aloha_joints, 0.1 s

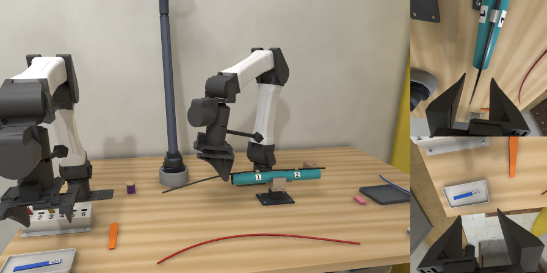R joints 1 24 76 79 90 0, 397 -295 918, 1 -1 -100, -2 100 -1, 75. L joints 55 -10 118 65 85 -38, 196 125 895, -1 -15 -99, 100 -7 0, 53. Camera 1011 -110 1251, -94 20 -28, 21 98 0
[0.967, -0.170, 2.066, 1.127, 1.483, -0.667, 0.71, 0.019, 0.417, 1.328, 1.387, 1.578, -0.001, 1.00]

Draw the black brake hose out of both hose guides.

[0.969, -0.170, 2.086, 1.097, 1.477, -0.662, 0.71, 0.019, 0.417, 1.328, 1.387, 1.578, -0.001, 1.00]
